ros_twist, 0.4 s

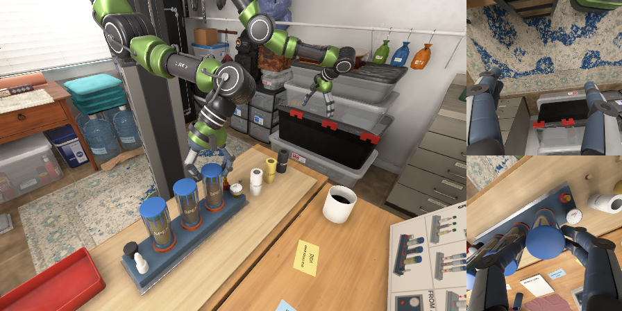R 620 -63 1014, 0 0 -100, 18 98 0, 49, tips 0 -33 145, 12 34 147, -12 34 147. L 442 594 970, 0 0 -100, -100 0 0, 126, tips 0 75 145, 12 -74 147, -12 -74 147. Base. Camera 1014 -248 1383, -68 44 -59, 55 84 -1

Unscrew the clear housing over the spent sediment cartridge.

right_twist: {linear: {x: 0.003, y: 0.001, z: -0.001}, angular: {x: -0.01, y: 0.00, z: 1.94}}
right_gripper: {position: 0.032}
right_thumb: {thumb_x: 0.000, thumb_y: 0.026, thumb_z: -0.013}
right_index: {index_x: 0.000, index_y: -0.026, index_z: -0.010}
right_middle: {middle_x: 0.000, middle_y: -0.024, middle_z: -0.008}
left_twist: {linear: {x: 0.000, y: 0.000, z: 0.000}, angular: {x: 0.00, y: 0.00, z: 0.00}}
left_gripper: {position: 0.126}
left_thumb: {thumb_x: 0.000, thumb_y: 0.000, thumb_z: 0.000}
left_index: {index_x: 0.000, index_y: 0.000, index_z: 0.000}
left_middle: {middle_x: 0.000, middle_y: 0.000, middle_z: 0.000}
cmd_vel: {linear: {x: 0.000, y: 0.000}, angular: {z: 0.000}}
